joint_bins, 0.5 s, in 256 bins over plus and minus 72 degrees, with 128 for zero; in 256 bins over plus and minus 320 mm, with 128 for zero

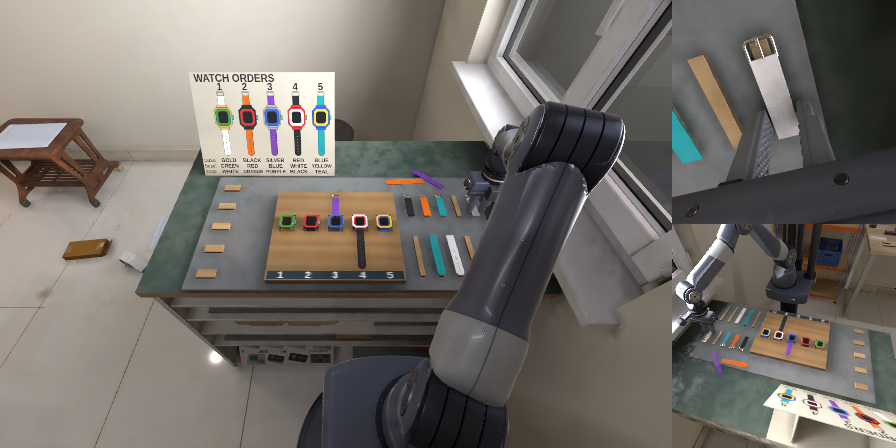R joints 26 55 63 0 63 -26, 570 -245 889, 0 0 -100, 0 -100 0, 23. Torso joints 503. Base. Head 0 52. Camera 17 153 1522, 62 0 -79, 0 -100 0

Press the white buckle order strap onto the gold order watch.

128 125 127 128 131 128 25 128 128 128 128 128 128
